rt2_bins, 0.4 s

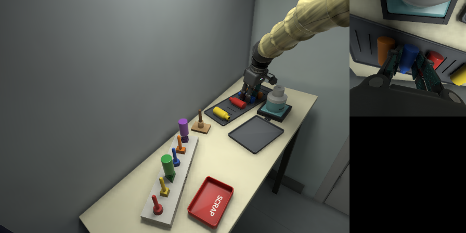R 845 -609 832, 20 -6 -98, 27 96 0, 33. Camera 551 170 1397, 55 -55 -63, -77 -63 -13

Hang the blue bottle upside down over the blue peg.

0 129 142 158 155 135 103 192
